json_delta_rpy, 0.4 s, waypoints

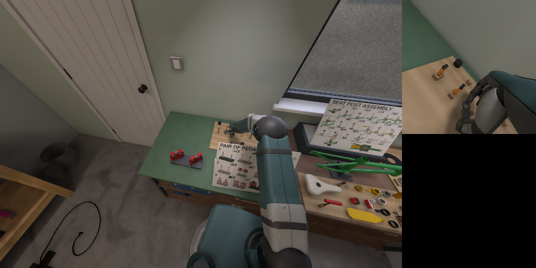R 682 267 51, 1 1 -100, 93 37 1, 8, tips 17 28 107, 19 58 108, 6 44 66. Base. Head 25 52. Camera 8 205 858, 56 26 -79, 42 -91 0

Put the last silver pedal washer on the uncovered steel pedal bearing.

{"arm": {"position": {"x": -52.7, "y": 15.0, "z": 67.0}, "rotation": {"roll": -0.5, "pitch": 2.1, "yaw": 2.5}, "grip": 0.00, "thumb": {"thumb_x": 0.4, "thumb_y": 2.2, "thumb_z": -1.6}, "index": {"index_x": 0.8, "index_y": -4.1, "index_z": -2.3}, "middle": {"middle_x": 0.0, "middle_y": 0.8, "middle_z": -1.2}}, "base": {"forward": -0.1, "left": 0.0, "turn_left": 0.0}}
